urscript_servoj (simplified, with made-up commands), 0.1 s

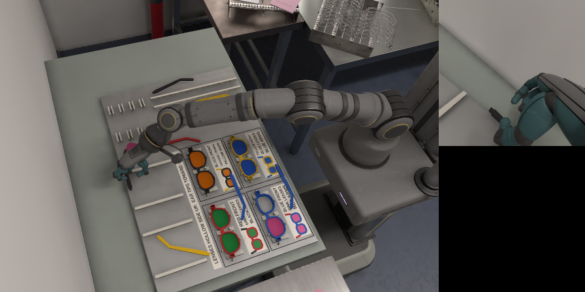R joints 9 64 -18 52 63 34 -53, 711 -117 63, 14 15 -98, 99 1 14, 16, tips 14 18 91, 14 57 91, 5 36 62. Torso joints 570. Base. Camera 755 419 1088, -25 -46 -85, -93 35 9
servoj([0.1505, 1.1162, -0.3079, 0.9106, 1.0934, 0.5914, -0.9292])
rq_move(204)
set_thumb([0.014, 0.018, 0.091])
set_index([0.014, 0.057, 0.091])
set_middle([0.005, 0.036, 0.062])
set_torso([0.570])
set_base([0.000, 0.000, 0.0000])

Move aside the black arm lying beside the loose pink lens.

servoj([0.1866, 1.2708, -0.3976, 0.6399, 1.0138, 0.7080, -0.7388])
rq_move(218)
set_thumb([0.015, 0.022, 0.091])
set_index([0.014, 0.055, 0.091])
set_base([0.000, 0.000, 0.0001])
